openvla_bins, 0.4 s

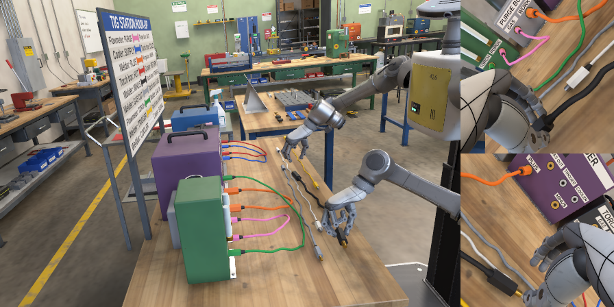R 287 17 1424, 6 84 55, -98 14 -10, 37, tips 14 25 134, 26 77 135, 7 78 136, -11 43 72. L 331 235 985, 7 98 16, 99 -6 -11, 20, tips 16 -32 134, 26 -68 135, 7 -68 135, -12 -47 60. Base. Camera 650, -9 -93 -36

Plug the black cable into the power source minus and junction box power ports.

130 138 127 128 126 127 90 128 128 128 128 127 127 128 127 128 128 128 128 128 128 128 128 128 128 12 128 128 128 128 128 128 128 128 128 128 128 128 128 128 128
